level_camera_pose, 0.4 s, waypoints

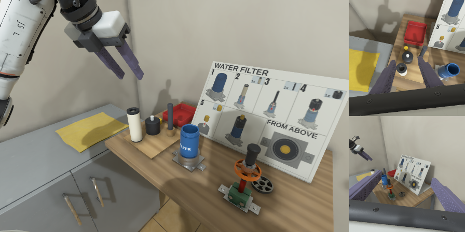R 392 13 -65, -22 14 96, 96 20 19, 128. L -131 125 473, 26 81 53, 94 -8 -34, 56. Base. Head 35 30. Camera 394, 0 49 87, 100 0 0
R598503234478514596596520519128 L467531368526581553594492466056 B500500500 E500500

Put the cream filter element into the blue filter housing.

L464554372505588548599500489056
